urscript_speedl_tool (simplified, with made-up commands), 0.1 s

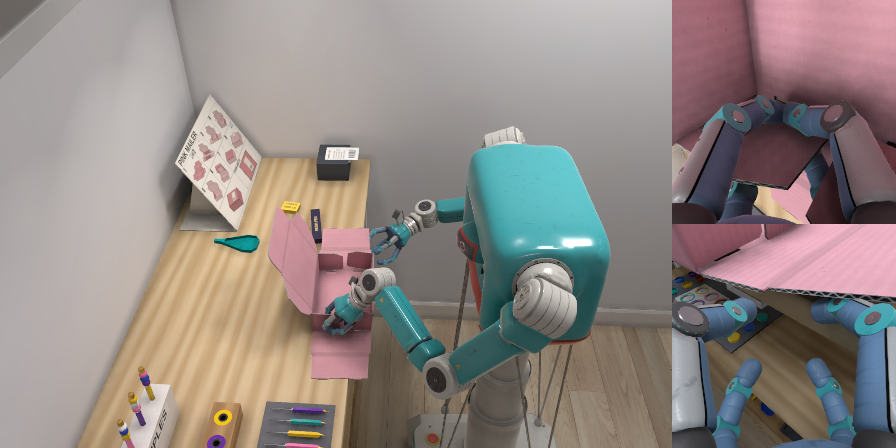R 49 1358 1486, -80 22 -55, -28 69 67, 52, tips 0 -33 123, 32 0 123, 0 33 123, -33 0 123. L -85 1326 1164, -62 79 3, 60 45 67, 1, tips 0 6 122, 7 0 122, 0 -8 122, -8 0 122. Base. Camera 2196, -3 64 77, 100 5 0

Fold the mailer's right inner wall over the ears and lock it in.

right: speedl(in_tool([0.076, -0.137, -0.002, 0.12, -0.19, -0.05]), a=5)
right: rq_move(150)
right: set_thumb([0.000, 0.000, 0.000])
right: set_index([0.000, 0.000, 0.000])
right: set_middle([0.000, 0.000, 0.000])
right: set_ring([0.000, 0.000, 0.000])
left: speedl(in_tool([0.000, 0.000, 0.000, 0.00, 0.00, 0.00]), a=5)
left: rq_move(255)
left: set_thumb([0.000, 0.000, 0.000])
left: set_index([0.000, 0.000, 0.000])
left: set_middle([0.000, 0.000, 0.000])
left: set_ring([0.000, 0.000, 0.000])
set_base([0.000, 0.000, 0.00])
